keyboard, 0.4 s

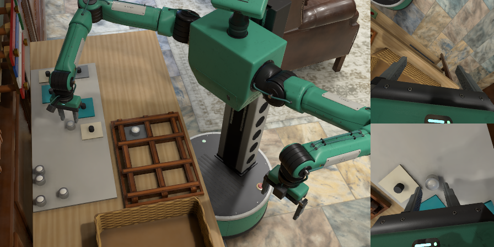R -409 1351 1245, 0 100 1, -98 0 20, 47. L 341 1135 729, 0 100 0, 70 0 -72, 110. Base. Camera 2195, 4 74 67, 100 -5 0

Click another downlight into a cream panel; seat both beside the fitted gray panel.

R> s1
